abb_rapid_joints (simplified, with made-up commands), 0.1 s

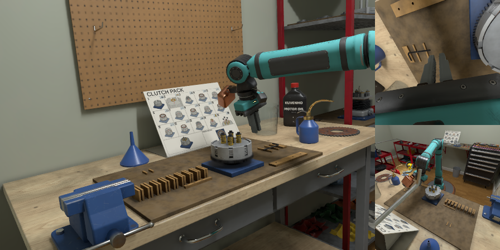R joints -12 4 90 -15 90 19, 682 66 119, -2 -27 -96, 12 95 -27, 9. Camera 3 968 361, 75 -64 -19, -66 -75 -8
MoveAbsJ [-11.5,3.7,90.3,-15.4,89.9,18.9], v10, fine, tool0;
g_MoveTo 8.7;

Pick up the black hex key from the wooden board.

MoveAbsJ [-10.1,0.1,96.4,-19.5,79.2,-6.0], v300, fine, tool0;
g_MoveTo 9.4;
